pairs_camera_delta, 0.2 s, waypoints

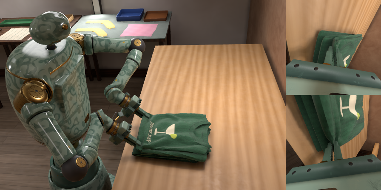R -25 224 1343, 79 56 24, 59 -60 -54, 7. L 17 112 1505, 79 57 23, 59 -60 -54, 8. Base. Camera 993, -10 -82 -56

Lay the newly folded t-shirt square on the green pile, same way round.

R: position x=+1 y=+1 z=+0 grip=+1 | L: position x=+0 y=+0 z=+0 rotation rx=-0.1 ry=+0.0 rz=+0.0 grip=-1 | base forward=+0 left=+0 turn_left=+0.0
